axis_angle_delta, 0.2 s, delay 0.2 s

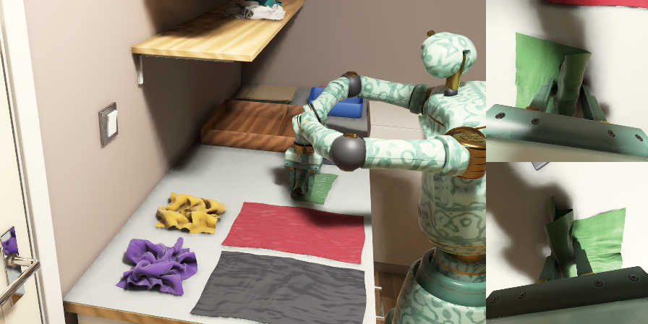R 526 -63 17, 2 0 -100, -99 16 -2, 24. L 542 65 17, 0 0 -100, 99 -16 0, 46. Base. Camera 466 1579 740, 16 -91 -39, -98 -19 3

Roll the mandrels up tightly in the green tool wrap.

right position: 0.0 0.0 -0.1; rotation: -0.63 -0.43 -0.65 0.2; gripper: 2.2
left position: 0.0 0.1 0.0; rotation: 0.00 0.14 0.99 0.2; gripper: 4.0
base: 0.0 0.0 0.0
